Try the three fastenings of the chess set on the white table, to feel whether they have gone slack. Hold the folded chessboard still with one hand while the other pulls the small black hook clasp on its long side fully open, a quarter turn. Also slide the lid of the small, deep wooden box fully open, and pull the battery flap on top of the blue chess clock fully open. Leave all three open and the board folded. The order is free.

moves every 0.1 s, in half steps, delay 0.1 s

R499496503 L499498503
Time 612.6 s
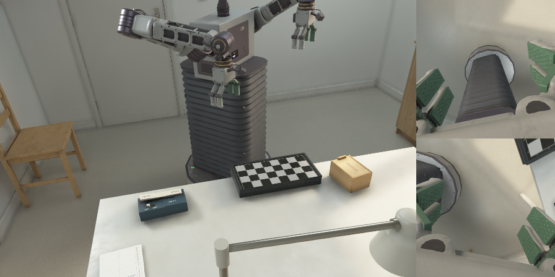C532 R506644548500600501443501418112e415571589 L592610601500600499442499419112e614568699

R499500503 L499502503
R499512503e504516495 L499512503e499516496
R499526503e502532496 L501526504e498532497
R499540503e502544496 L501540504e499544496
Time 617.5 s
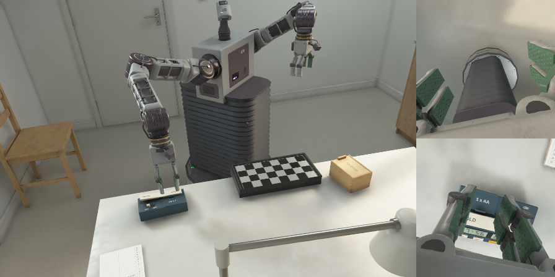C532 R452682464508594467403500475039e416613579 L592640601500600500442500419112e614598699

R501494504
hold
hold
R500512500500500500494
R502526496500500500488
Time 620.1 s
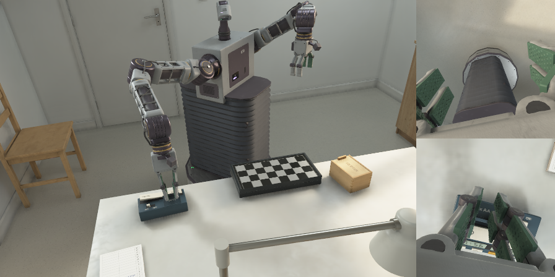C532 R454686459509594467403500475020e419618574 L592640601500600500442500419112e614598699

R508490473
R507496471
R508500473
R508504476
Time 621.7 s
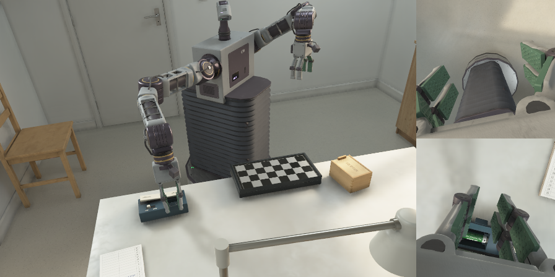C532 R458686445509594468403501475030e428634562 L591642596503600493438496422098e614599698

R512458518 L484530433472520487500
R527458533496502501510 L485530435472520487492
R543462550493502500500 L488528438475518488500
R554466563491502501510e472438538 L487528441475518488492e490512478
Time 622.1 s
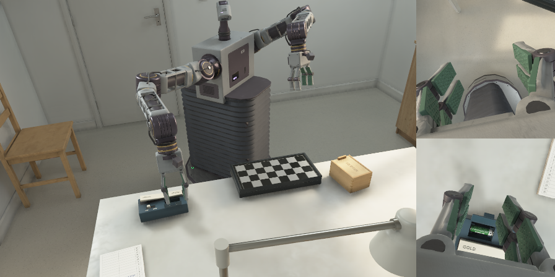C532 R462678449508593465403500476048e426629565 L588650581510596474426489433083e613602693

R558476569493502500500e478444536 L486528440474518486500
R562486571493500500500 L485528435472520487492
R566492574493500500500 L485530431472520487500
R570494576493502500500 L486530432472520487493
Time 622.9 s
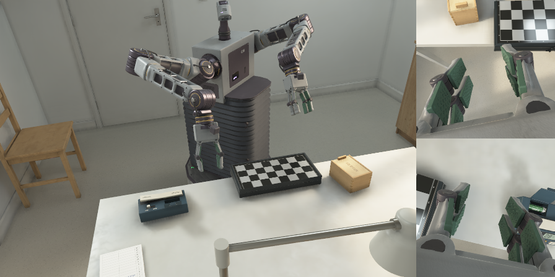C532 R490674481506588453402496480056e417608581 L582664551513577437408486463055e609610683

R571494577493502500500e512484499 L485528435472520487500
R571494577493502500500e514486496 L484528436472520487493
R570500576493502500500 L486528440472520487500
R569506574491502501500 L486528440472520487500
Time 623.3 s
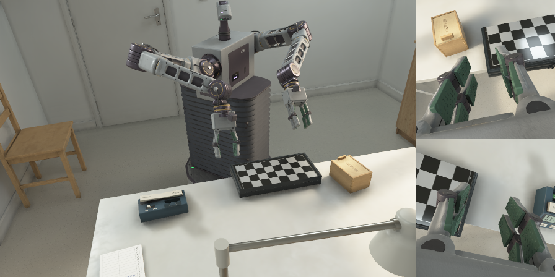C532 R506673499505585447402494482056e419604582 L579671536509561422403490480040e606618676

R565516572491502501500 L485534438472520487500
R563528569493502500500 L484542436472520487500
R561542565492500498500 L485538445475518488500
R557552563492500498500 L490528461480514492500
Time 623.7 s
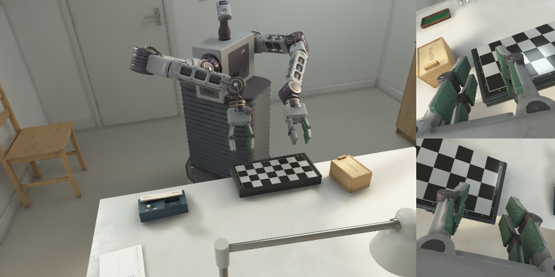C532 R520679514503581442402493484056e423605576 L575680521502545411400497497040e601629669

R546546554493502500500 L495514479487508494500
R535536541496502501500
R529530533496500501500e527554461
R528528532496500501500e525566462
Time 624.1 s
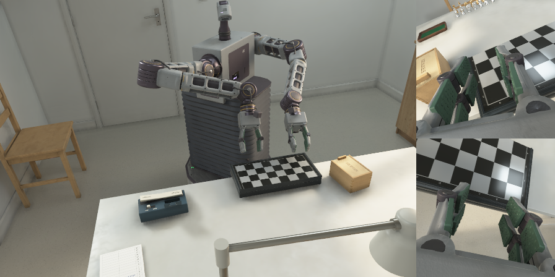C532 R530689525503578438401492486056e430616566 L574683517498538407400500502040e599638666

R523522528497500499500
R515516519497500499500
R510510515e515522487 L499496503
R510510515497500499500e522496490
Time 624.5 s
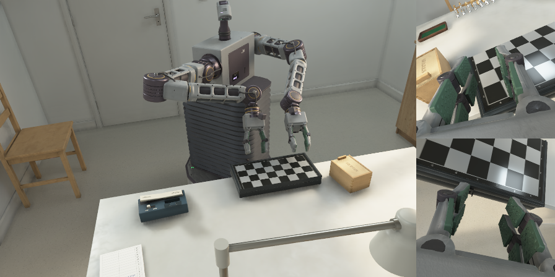C532 R534694529502577436401492486056e434628560 L574683517498538407400500502040e599638666

R513510515e528476491
R509506513
hold
hold
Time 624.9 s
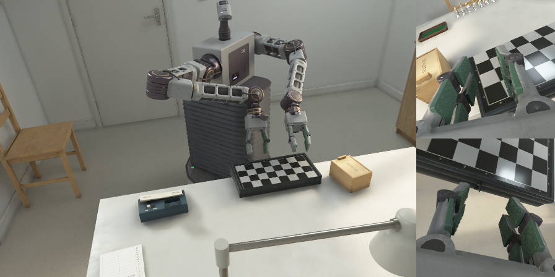C532 R536696532502576435401491486056e438625558 L575683517498538407400500502040e599638666

hold
R499498503
hold
L500494507
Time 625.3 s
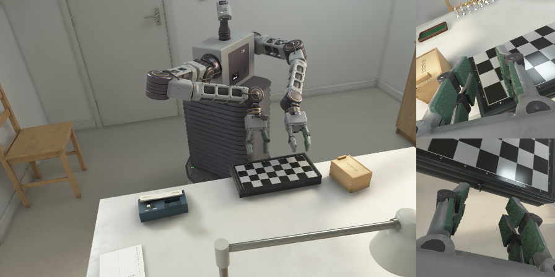C532 R536697532503576435401492486056e438626558 L574683517498538407400500502040e599638666

hold
hold
hold
R493508500 L492512496
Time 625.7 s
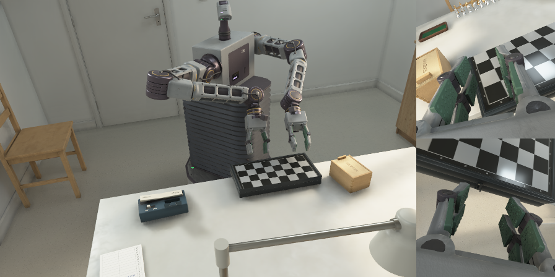C532 R536696532503576435401492486056e438625558 L575683517498538407400500502040e599638667

R488522496 L487524487
R486530493 L483528482
R489530491 L486524486
R492522488 L491518494
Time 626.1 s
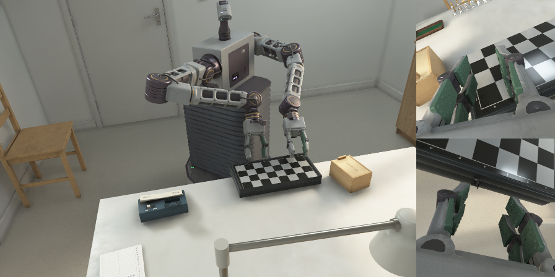C532 R534702530503576436401492486056e437629558 L572688514498538407400500502040e595642664

R496512486 L498512501
R498502487 L499508506
R499496491 L499504506
R495494496
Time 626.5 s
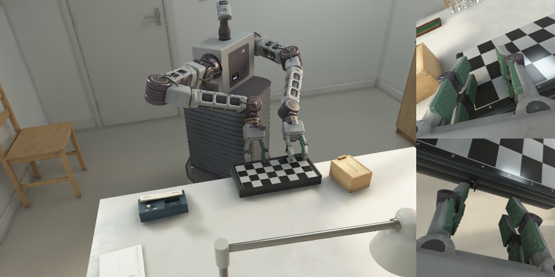C532 R534705527503576435401492486056e436631558 L571692513498538407400500502040e593645662

R490496499
R488496501
R488496501
R487498499
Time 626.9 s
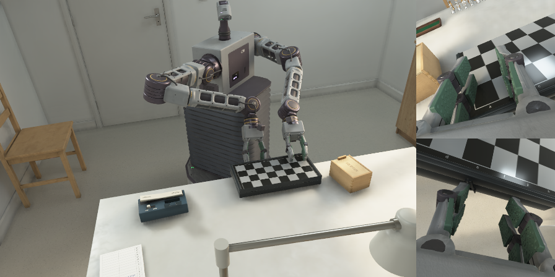C532 R532705526503576435401492486056e435629559 L571692513498537407400500502040e593645663

R487496499
R490494499
R490492499
R493488500500500500500
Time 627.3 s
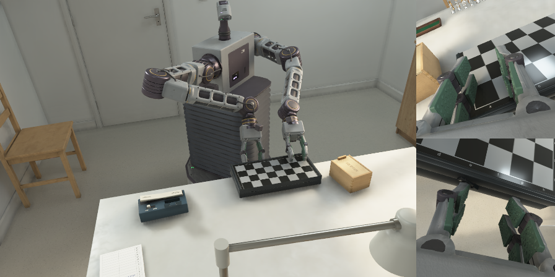C532 R530705526503576435401492486056e435624560 L571692513498537407400500502040e593645662

R496486501
R497486502
R499486503
hold
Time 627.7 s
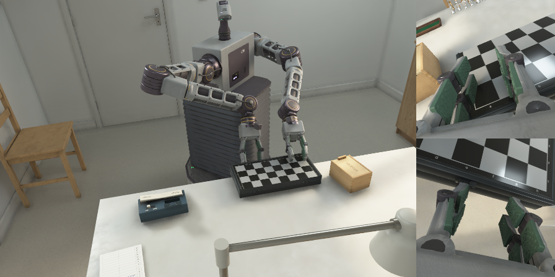C532 R529703526503576436401492486056e434621561 L571692513498537407400500502040e593645662

hold
hold
L499502503
L499504503
L499506506
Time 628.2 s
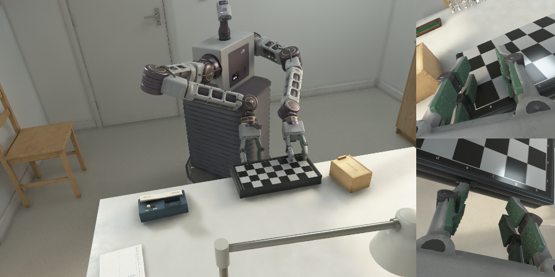C532 R529702526503577436401491486056e434621561 L571692513498537407400500502040e593646662

hold
hold
R500494507 L501502504
R499494513 L501498504
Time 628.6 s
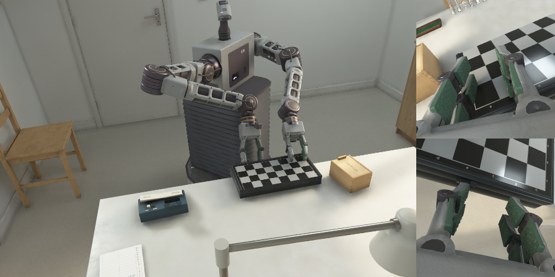C532 R529702526503577436401491486056e434621561 L571692513498537407400500502040e593646663

R496492522 L500486507
R495486525500500500510 L501476512500500500507
R498468511 L501472531
R501452490500498500500 L504478553499500498515
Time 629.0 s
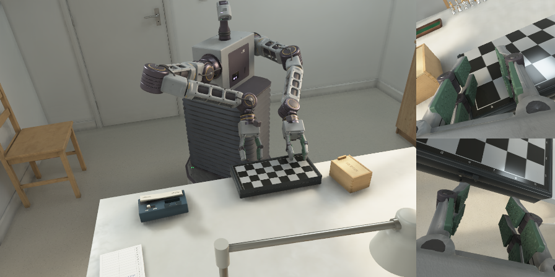C532 R529701529503576436401492486056e434619562 L572690513498537407400500502040e594644663

R504438478502498499500e492468517 L506480570
R505428472502498499500e492472517 L506480578
R516426470503498501500e498492504 L506476585500500500507
R530430470503498501500e513510487 L506472595
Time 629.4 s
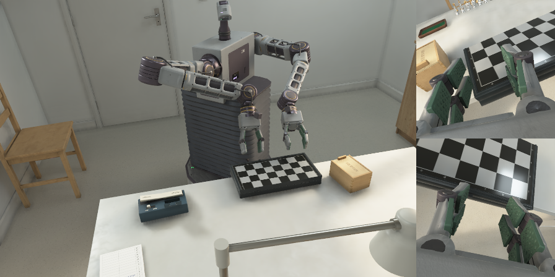C532 R530689525504577436402492484057e432612566 L573685527499537407400501502055e608642673

R543448474502496499500e526514478 L507474594501502502508
R546468479502496499500e537496480 L507478582
R544478483502496499500e544474487 L505480572
R549482487503496498500e548466489 L504480567
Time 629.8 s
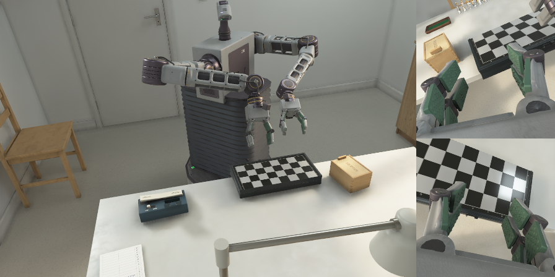C532 R538678519506578438402493482066e437613563 L574680547498537407400500502070e622639688

R554488488503496498500 L504478567
R560494489502494499500 L506480566
R569494488503494498500 L507480572
R579494485503494498500 L506478585
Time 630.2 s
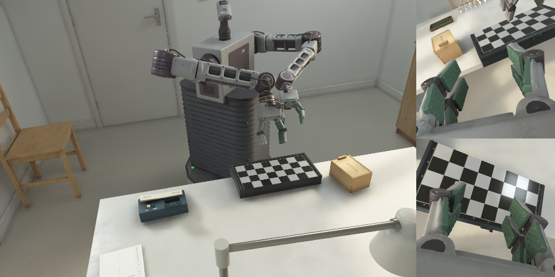C532 R550676515508580440402493479066e449605561 L575676561498537407400500502070e629636699

R590496483503494498500 L506476588
R596496481503492498500 L505478576
R596494481505492497500 L504484553
R595496480505492497500 L501492526
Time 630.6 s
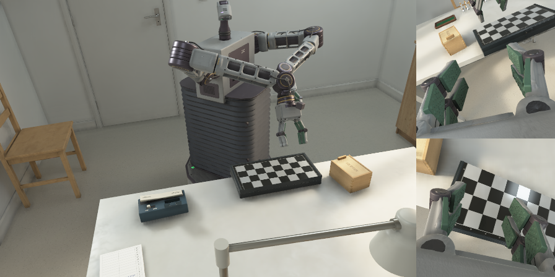C532 R570676511510582443403494475066e469598560 L577672579498537407400500502070e634634714

R596496479505492497500
R598494480504494495500
R598494480502494496500
R596494481503492498500
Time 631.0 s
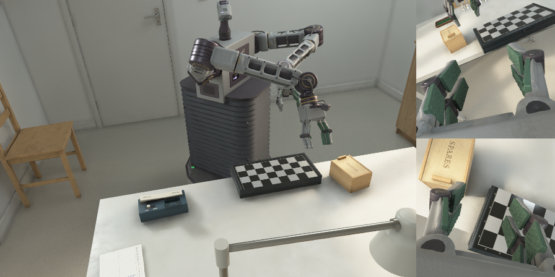C532 R592676506514584448405497470066e489599560 L577671582498537407400500502070e635633716

R590492483503492498500
R572492485501494497500e565548497
R548494489501496497500e540556488
R517496493
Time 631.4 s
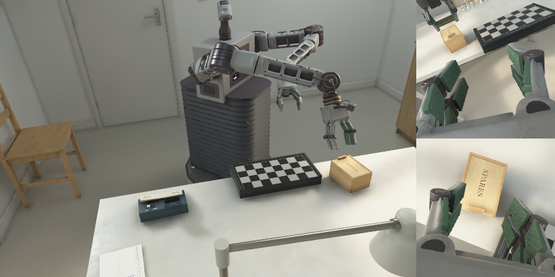C532 R611676503517586451406499465066e507606561 L577671582498537407400500502070e635633716

hold
hold
R499496503
R498504501499500498492
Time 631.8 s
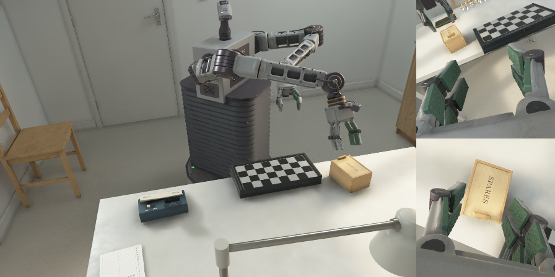C532 R614675502518586452406500465066e508610560 L577671582498537407400500502070e635633716

R497518499
R495528496500500500484
R493532497
R493530497
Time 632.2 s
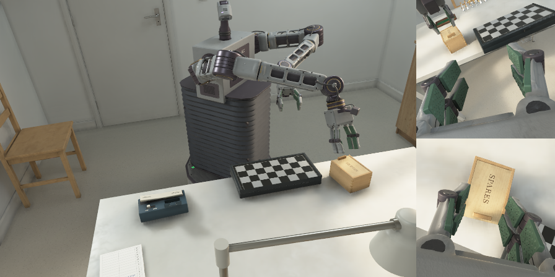C532 R613680501518586452406500465050e508611559 L577671582498537407400500502070e635633716

R496522501499500498500 L499496503
R498512501
R499504503
R499500503
